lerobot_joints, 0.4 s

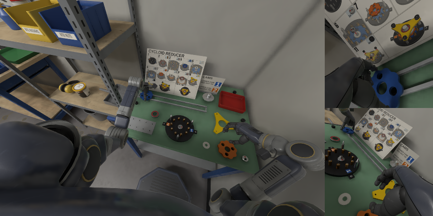R joints 29 9 7 118 48 -107 -39, 388 -240 128, 4 26 -97, 86 48 16, 38, tips 15 21 124, 24 74 125, 6 73 126, -10 40 66, -21 39 60. L joints 23 35 -20 69 7 -66 7, 626 297 30, 0 1 -100, -98 -17 0, 71, tips 15 13 123, 15 -102 125, 6 -44 74, -10 -40 66, -22 -39 60. Torso joints 631. Base. Head 16 54. Camera 104 20 642, 56 16 -81, 28 -96 0
{"right_j1.pos": 29.1, "right_j2.pos": 9.0, "right_j3.pos": 7.2, "right_j4.pos": 117.8, "right_j5.pos": 47.9, "right_j6.pos": -106.6, "right_j7.pos": -39.4, "right_grip.pos": 39, "right_thumb_x.pos": 14.9, "right_thumb_y.pos": 20.8, "right_thumb_z.pos": 124.2, "right_index_x.pos": 24.1, "right_index_y.pos": 73.5, "right_index_z.pos": 125.2, "right_middle_x.pos": 6.0, "right_middle_y.pos": 73.2, "right_middle_z.pos": 125.5, "right_ring_x.pos": -9.8, "right_ring_y.pos": 40.3, "right_ring_z.pos": 66.4, "right_little_x.pos": -21.4, "right_little_y.pos": 38.9, "right_little_z.pos": 59.9, "left_j1.pos": 22.6, "left_j2.pos": 34.9, "left_j3.pos": -19.7, "left_j4.pos": 69.4, "left_j5.pos": 6.9, "left_j6.pos": -65.5, "left_j7.pos": 6.7, "left_grip.pos": 74, "left_thumb_x.pos": 15.4, "left_thumb_y.pos": 12.7, "left_thumb_z.pos": 122.9, "left_index_x.pos": 15.4, "left_index_y.pos": -102.4, "left_index_z.pos": 124.8, "left_middle_x.pos": 6.0, "left_middle_y.pos": -43.7, "left_middle_z.pos": 74.3, "left_ring_x.pos": -9.9, "left_ring_y.pos": -40.1, "left_ring_z.pos": 66.0, "left_little_x.pos": -21.7, "left_little_y.pos": -39.2, "left_little_z.pos": 59.8, "t1.pos": 630.7, "forward.pos": 0.0, "left.pos": 0.0, "turn_left.pos": 0.0, "pan.pos": 16.0, "tilt.pos": 53.9}

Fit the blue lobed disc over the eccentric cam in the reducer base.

{"right_j1.pos": 29.1, "right_j2.pos": 9.0, "right_j3.pos": 7.2, "right_j4.pos": 117.8, "right_j5.pos": 47.9, "right_j6.pos": -106.6, "right_j7.pos": -39.4, "right_grip.pos": 39, "right_thumb_x.pos": 15.0, "right_thumb_y.pos": 20.6, "right_thumb_z.pos": 124.2, "right_index_x.pos": 24.1, "right_index_y.pos": 73.7, "right_index_z.pos": 125.2, "right_middle_x.pos": 6.0, "right_middle_y.pos": 73.5, "right_middle_z.pos": 125.2, "right_ring_x.pos": -9.9, "right_ring_y.pos": 40.1, "right_ring_z.pos": 66.6, "right_little_x.pos": -21.2, "right_little_y.pos": 38.9, "right_little_z.pos": 60.0, "left_j1.pos": 22.5, "left_j2.pos": 34.5, "left_j3.pos": -19.7, "left_j4.pos": 68.8, "left_j5.pos": 6.8, "left_j6.pos": -64.7, "left_j7.pos": 6.7, "left_grip.pos": 56, "left_thumb_x.pos": 15.4, "left_thumb_y.pos": 6.8, "left_thumb_z.pos": 124.1, "left_index_x.pos": 15.4, "left_index_y.pos": -101.7, "left_index_z.pos": 124.7, "left_middle_x.pos": 5.9, "left_middle_y.pos": -43.0, "left_middle_z.pos": 74.8, "left_ring_x.pos": -9.9, "left_ring_y.pos": -40.4, "left_ring_z.pos": 65.7, "left_little_x.pos": -21.5, "left_little_y.pos": -39.2, "left_little_z.pos": 59.9, "t1.pos": 630.8, "forward.pos": 0.1, "left.pos": 0.1, "turn_left.pos": 0.0, "pan.pos": 16.0, "tilt.pos": 53.9}
